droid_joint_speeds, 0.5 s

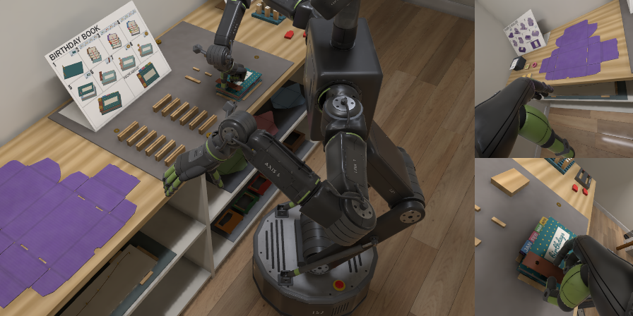R joints 101 47 -125 118 -91 97 14, 345 -297 851, 8 1 -100, -55 -83 -5, 12, tips 17 28 107, 18 65 108, 6 45 64, -10 42 57, -21 41 52. L joints 89 88 -59 119 85 -84 31, 402 390 1098, 0 -1 -100, -100 0 0, 96, tips 15 12 123, 21 -106 124, 4 -106 125, -13 -107 122, -28 -104 102. Torso joints 395. Base. Camera 274 1145 1990, 2 -69 -73, -100 -2 -2

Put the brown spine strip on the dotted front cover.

[-0.04, -0.07, -0.02, -0.05, 0.01, 0.04, 0.07, 1.00, 0.000, 0.000, 0.000, 0.000, 0.000, 0.000, 0.000, 0.000, 0.000, 0.000, 0.000, 0.000, 0.000, 0.000, 0.000, 0.00, 0.00, 0.00, 0.00, 0.00, 0.00, 0.00, 0.00, 0.000, 0.000, 0.000, 0.000, 0.000, 0.000, 0.000, 0.000, 0.000, 0.000, 0.000, 0.000, 0.000, 0.000, 0.000, 0.000, 0.000, 0.000, 0.000]
